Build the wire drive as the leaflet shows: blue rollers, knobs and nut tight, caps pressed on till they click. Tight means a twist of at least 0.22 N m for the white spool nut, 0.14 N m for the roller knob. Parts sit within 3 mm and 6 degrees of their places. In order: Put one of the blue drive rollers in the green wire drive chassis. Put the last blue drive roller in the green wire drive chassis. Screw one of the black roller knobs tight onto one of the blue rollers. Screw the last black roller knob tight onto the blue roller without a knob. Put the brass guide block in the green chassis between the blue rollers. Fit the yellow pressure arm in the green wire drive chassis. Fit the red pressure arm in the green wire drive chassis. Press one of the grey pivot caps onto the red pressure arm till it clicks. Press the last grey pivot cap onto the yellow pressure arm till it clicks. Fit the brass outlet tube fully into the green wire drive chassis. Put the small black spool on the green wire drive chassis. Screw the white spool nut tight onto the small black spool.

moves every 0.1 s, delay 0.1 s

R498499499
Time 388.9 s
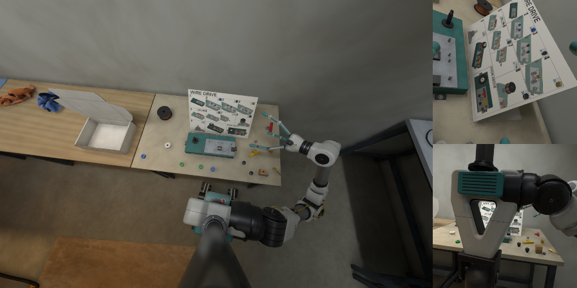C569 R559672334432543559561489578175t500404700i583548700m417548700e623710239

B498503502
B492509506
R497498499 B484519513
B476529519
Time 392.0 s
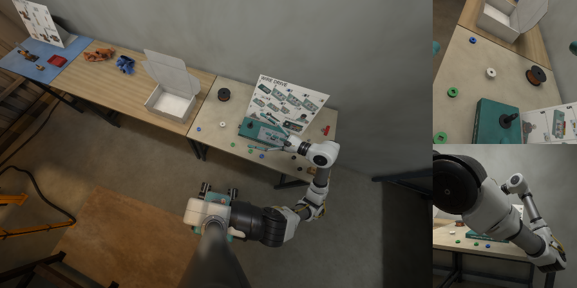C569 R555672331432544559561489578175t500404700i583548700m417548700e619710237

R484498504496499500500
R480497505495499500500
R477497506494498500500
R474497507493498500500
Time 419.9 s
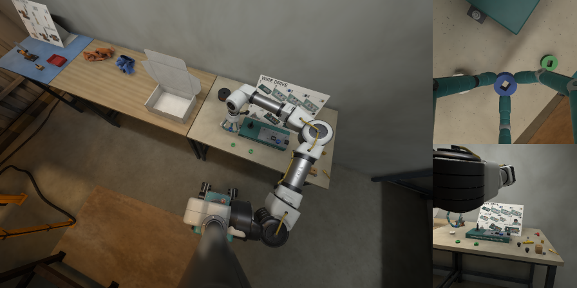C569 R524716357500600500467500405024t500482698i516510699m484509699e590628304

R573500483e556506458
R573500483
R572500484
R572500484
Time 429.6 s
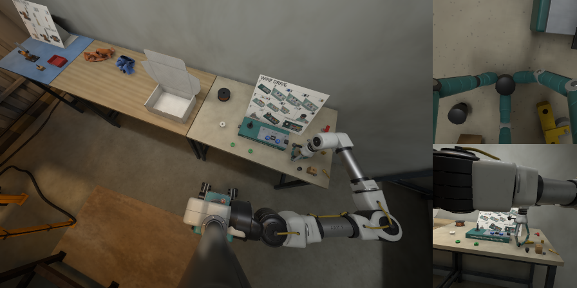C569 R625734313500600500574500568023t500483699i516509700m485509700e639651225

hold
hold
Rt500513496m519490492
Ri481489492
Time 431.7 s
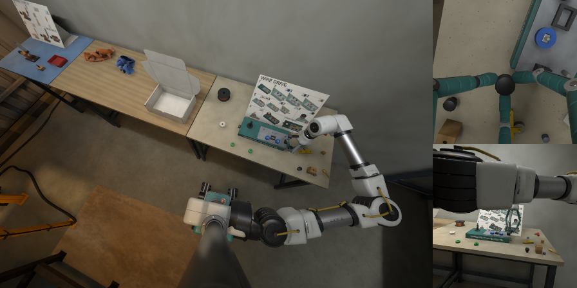C569 R611714325500600500552500586020t500483698i515508699m486508699e637644240

R450499536500474500500
R451500534500475501500
R456500531500477501500
R461501527501480501500
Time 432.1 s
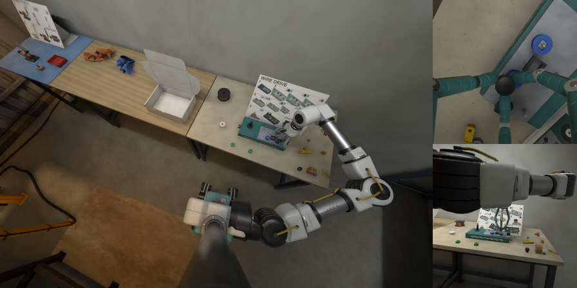C569 R596713336500600499526500597020t500484698i515508699m486508699e633641255

R468501522501483500500
R474502516501487500500
R482502510501491500500
R489502506
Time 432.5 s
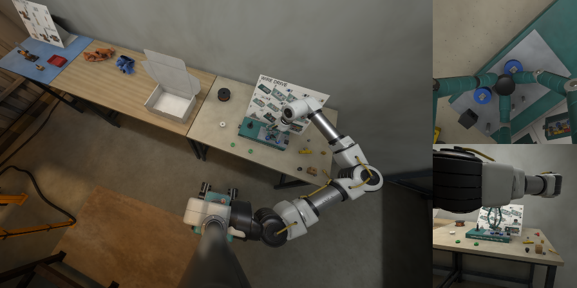C569 R586714343500600500507500600020t500484698i515508699m486508699e628640266

hold
R497501500
hold
hold
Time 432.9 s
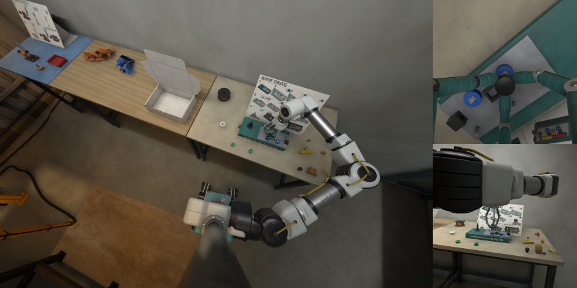C569 R584714345500600500502500600020t500484698i515508699m486508699e628640267

Rt500513496i478488491m522490491
hold
hold
R499502499
R499504499
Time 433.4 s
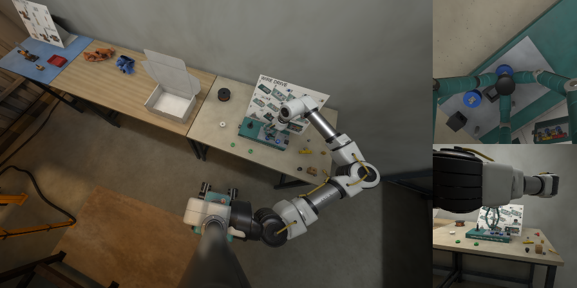C569 R584714345500600500502500600020t500484698i515508699m486508699e628640267

R499506499
R499507499
R499507499e501503499
R499508499
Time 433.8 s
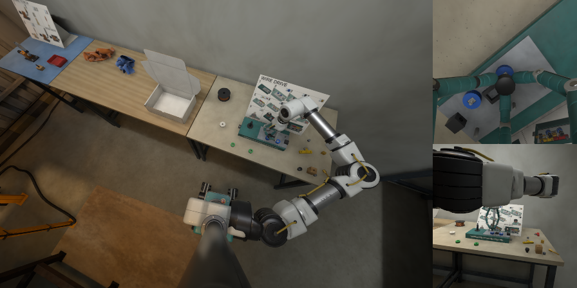C569 R584716345500600500502500600020t500484698i515508699m486508699e628641267

R499507499
R498507499
R498505499
hold
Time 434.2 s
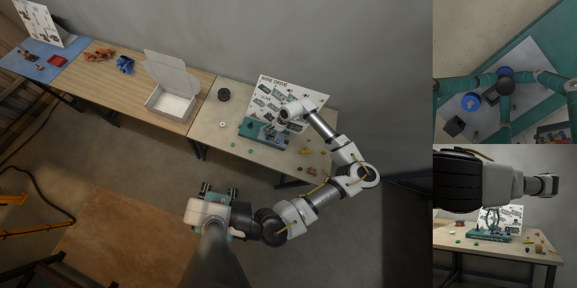C569 R584718345500600500502500600020t500484698i515508699m486509699e628641267

hold
R498502499500523500500i476488490m522489491
R498502499500547500500t500514496i475488490m523488491
R498502499500567500500m523488490
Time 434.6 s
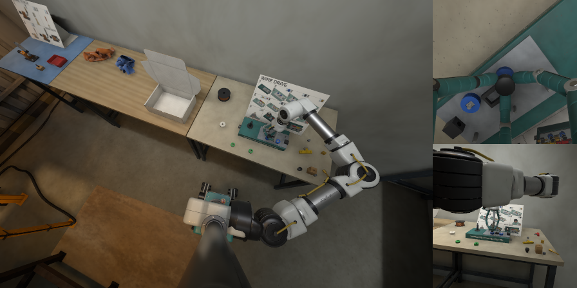C569 R584718345500600501506499600020t500483698i515508699m486509699e628641267

R498502499499575500500e500500500
R498502499499579500500
R498502499500580500500
R498502499500580500500
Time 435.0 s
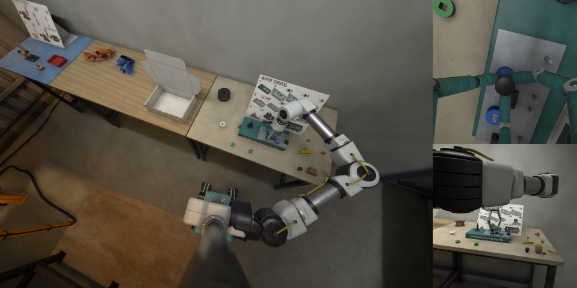C569 R584719345500600500570500571020t500483698i515508699m487508699e628641268

R498502499500580500500e500502501
R498502499500580500500
R498502499500581500500
R498502499500581500500e499499502
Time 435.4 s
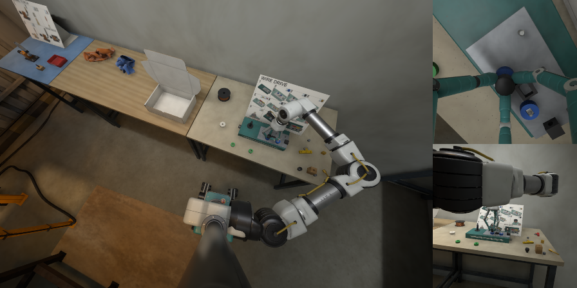C569 R584718345500600500600500495020t500483698i515508699m487508699e627639268

R498502500499581500500
R498502500499580500500
R498502500500580500500
R499502499500580499500
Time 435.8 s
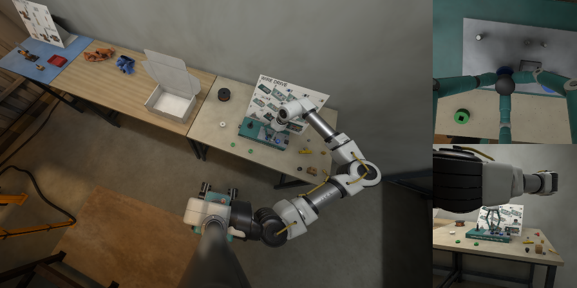C569 R584719346500600499562499422020t500483698i515508699m487508699e627638269

R499502499500581499500e501501499
R499502499500581500500
R499502499500581500500
R499502499500580500500i475489490e501500499
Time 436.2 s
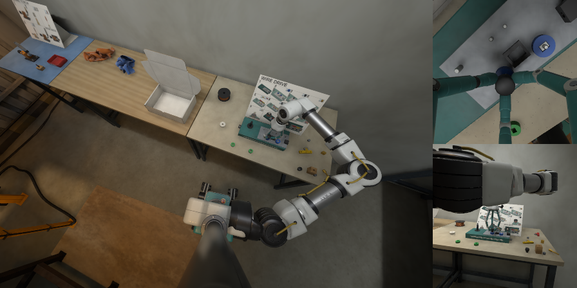C569 R584719345500600499483499401020t500483698i515508699m487508699e627638268

R499502499500580500500
R499502499500580500500
R499502499500581500500
R499502499500581500500e500500498
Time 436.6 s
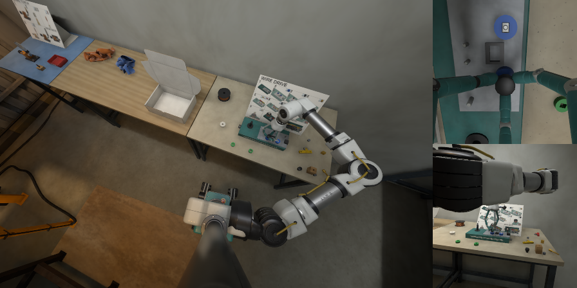C569 R584719346500600500415500447020t500483698i515508699m487508699e627637269

R499502498500581500500
R499502498500580500500
R499502498500576500500e500500499
R499502498499557500500
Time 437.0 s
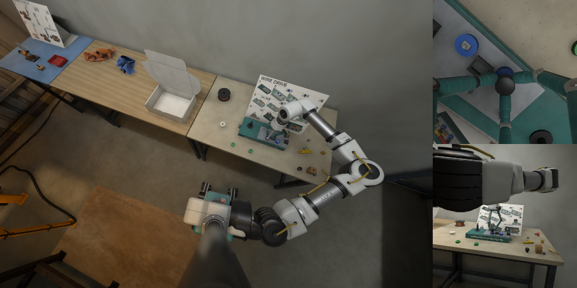C569 R584719346500600500404499528020t500483698i515508699m487508699e627636268

hold
R499502499500516500500
R499502499500506500500
hold
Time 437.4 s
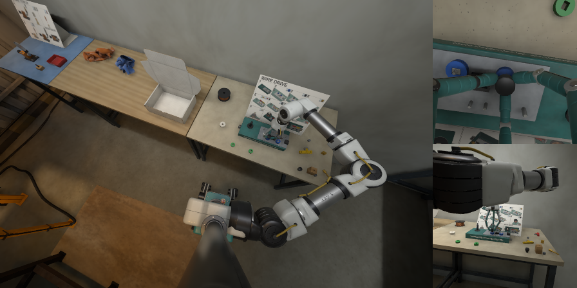C569 R584718345499600500428500569020t500483698i515508699m487508699e627634267

hold
Rt501511497i480492493m517491494
Rt500504499i493497498m506497498
Rt500499500i501500500m499500500
R498502499500495500500t500499500i501501500m499501500
R498502499500475500500t500498500i501501500m499501500
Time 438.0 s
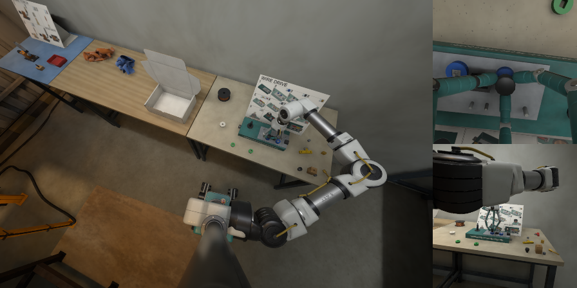C569 R584718345499600500429499571023t500483699i516509699m485509699e627634267

R498501499500452500500t500498500i501501500m498501500
R498500499500433500500t500494500i505503500m494503500e501508501
R498499499500424500500t500495500
R498500499500420500500t500497501
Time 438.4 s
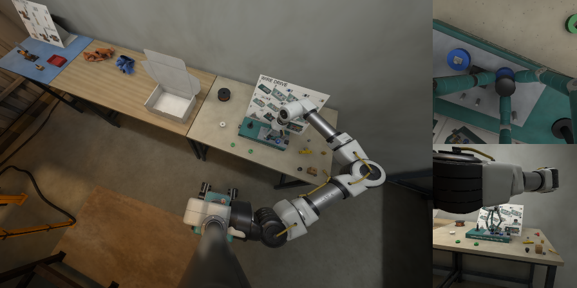C569 R584719345499600500408499540030t500479699i519511700m482511699e627635267

R498500499500419500500
R498500499500418500500t500499500e502508501
R498499499500418500500
R498500499500418500500
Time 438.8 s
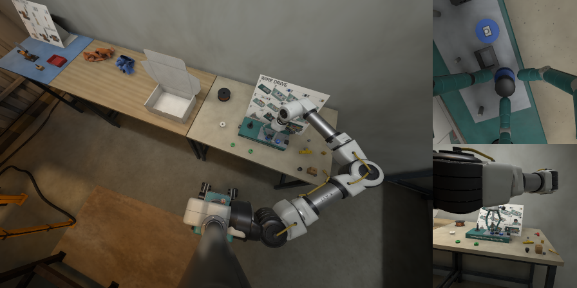C569 R584719345499600499410499457037t500475699i522513700m479513699e627636268

R498500499500418500500e501507501
R498500499500418500500
R498500499501418500500
R497500499501418500500
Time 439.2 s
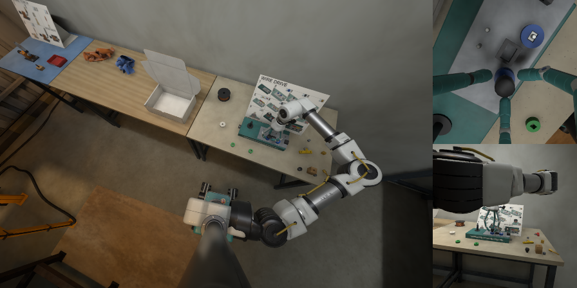C569 R584719345500600499474499403038t500475699i522513700m478513699e626637268

R498500499500418500500e502508499
R498500499500418500500
R498500499500418500500
R498500498500418500500e502505498
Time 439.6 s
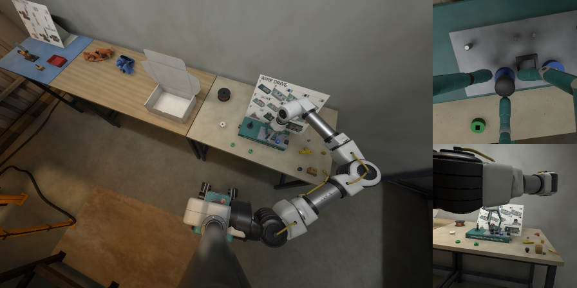C569 R584719345501600499557499418038t500475699i522513700m478513699e627638268

R499500498500418500500
R499499499500418500500
R498499499500418500500
R498500499500418500500
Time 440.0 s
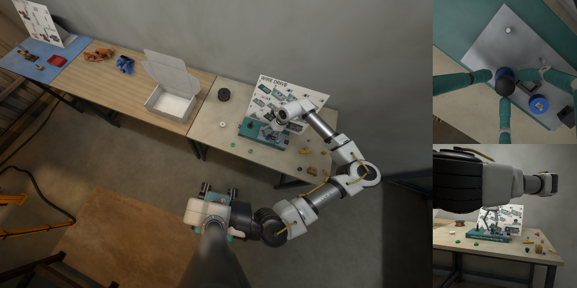C569 R584719345501600500599499490038t500475699i522513700m478513699e627639268

R499501499500418500500e502506498
R499500499500418500500
R499500500500418500500
R498499499500418500500
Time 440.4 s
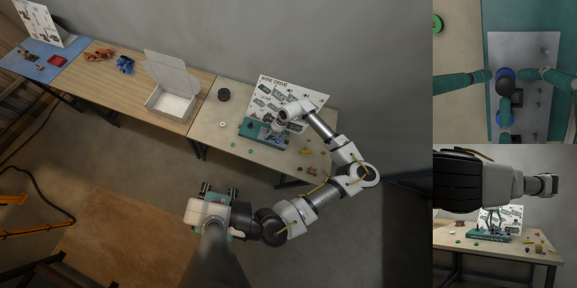C569 R584719345500600501572499569038t500475699i522513700m478513699e628640267

R498500499500422500500
R498500499500442500500
hold
hold
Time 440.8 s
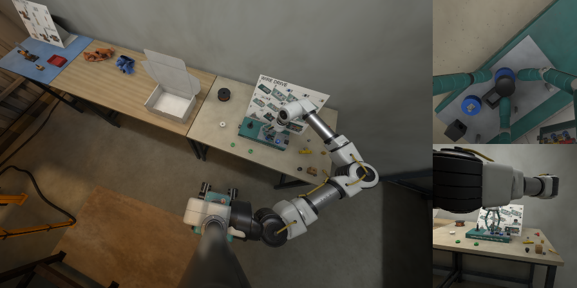C569 R584719345500600501499499600038t500475699i522513700m478513699e628642267

hold
R499500499500498500500
hold
hold
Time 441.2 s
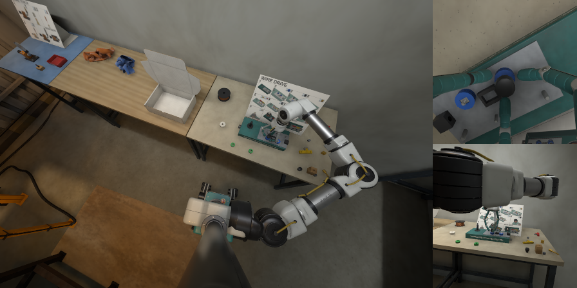C569 R584719345500600501486499599038t500475699i522513700m478513699e628642267

hold
Rt500502500i498499500m502498500
R498499499500501500500t500504500i496497500m504497500
Ri496497500
Rt500504500i496498500m504498500
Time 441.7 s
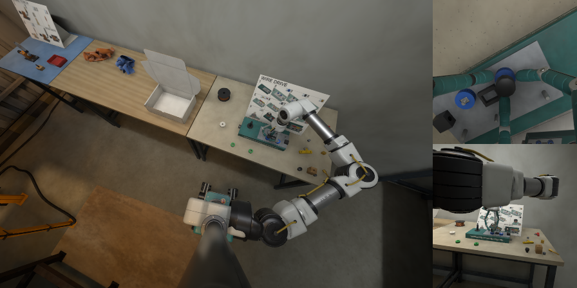C569 R584719345500600501486499599031t500478699i519511700m481510699e628642267

R498500499500501500500t500504500i495498500m504498500
R498500499500505500500t500504500i496498500m504498500e500500500
R498500499500524500500t500504501i499500500m501500500
R498500499500546499500t500499500i498499499m502499499
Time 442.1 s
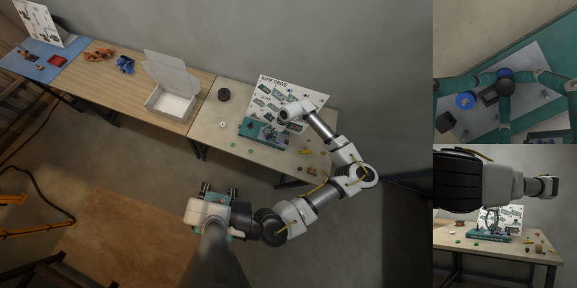C569 R584719345499600501489499599024t500482699i516509700m484509700e628642267

R498501499500565499500t500506497i489494496m510493496
R498501500500575500500t500513495i480490493m518488493e499500502
R498500499500580500500t500517494i476488490m523486490
R499500499500582500500
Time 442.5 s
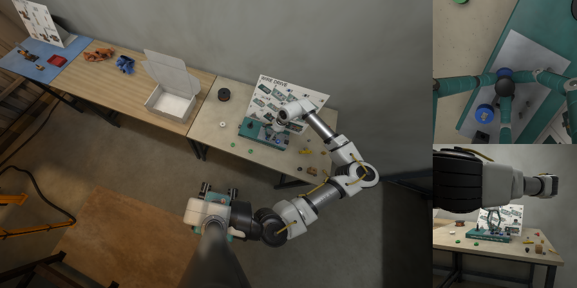C569 R584719345500600500551499586021t500483698i515507699m486509699e628641268

R498500499500582500500
R498500499500582500500m521485491e500499500
R498499499500582500500
R498499499500582500500
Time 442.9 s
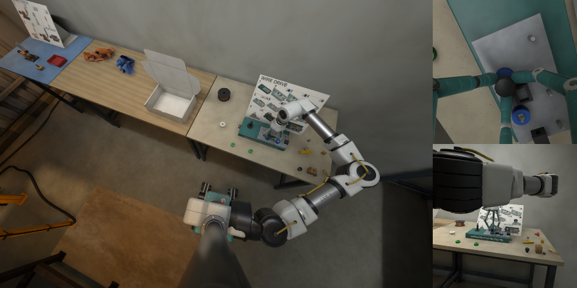C569 R584719345500600500599500517020t500484698i515507699m487509699e627640268

R498499499500582500500
R498500499500582500500
R498500499500583499500e500499500
R498500499500583499500
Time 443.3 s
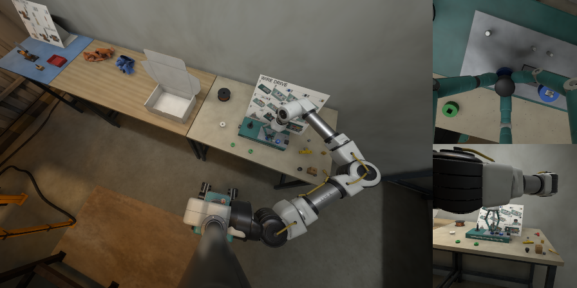C569 R584719345500600500577500436020t500484698i515507699m487509699e627639268

R499499499500582499500
R499500499500582500500
R499500499500582500500e501501499
R499500499500583500500
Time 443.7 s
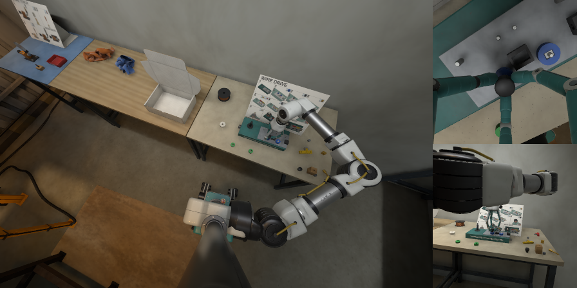C569 R584719345500600499500499400020t500483698i515507699m486509699e627638268

R498499499500582500500
R498500499500582500500
R499500499500582500500
R498500499500582500500
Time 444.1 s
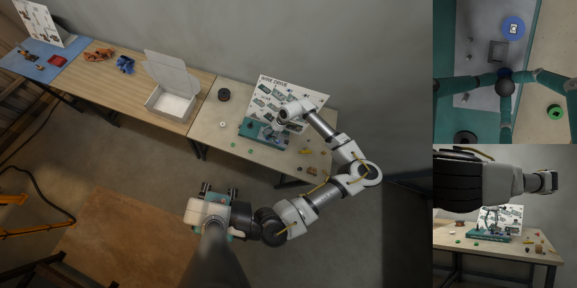C569 R584720345499600499424499435020t500484698i515507699m486509699e627637268

R498499499500582500500
R498499499500582500500
R498499499500583500500
R498500499500579500500
